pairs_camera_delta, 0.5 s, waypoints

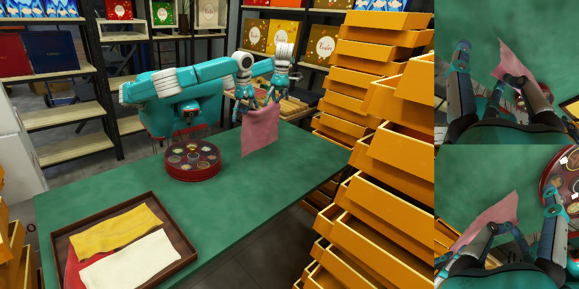R 122 -134 980, 13 84 53, -69 -31 65, 0, tips 0 6 119, 75 0 122, 0 17 121, -76 0 122. L 277 -203 1074, -2 86 51, 61 41 -68, 0, tips 0 1 123, 75 0 122, 0 -8 127, -75 0 122. Base. Camera 648, 4 -85 -52

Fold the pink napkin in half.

R: position x=+1 y=-11 z=-7 thumb thumb_x=+0 thumb_y=+18 thumb_z=-16 index index_x=+0 index_y=+0 index_z=+0 middle middle_x=+0 middle_y=-30 middle_z=-21 | L: position x=+1 y=-2 z=-1 rotation rx=+0.1 ry=+0.0 rz=+0.0 thumb thumb_x=+0 thumb_y=-26 thumb_z=-22 index index_x=+1 index_y=+0 index_z=+0 middle middle_x=+0 middle_y=+45 middle_z=-43 ring ring_x=+0 ring_y=+0 ring_z=+0 | base forward=+0 left=+0 turn_left=+0.0
